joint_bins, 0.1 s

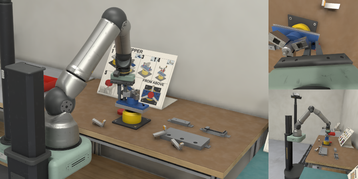R joints 21 36 37 103 -28 50 11, 550 63 964, 0 0 -100, -32 95 0, 15. Torso joints 553. Base. Camera -1106 -1050 1691, 80 50 -32, 55 -84 4

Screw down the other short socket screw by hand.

134 131 137 128 121 131 91 55 128 128 128 128
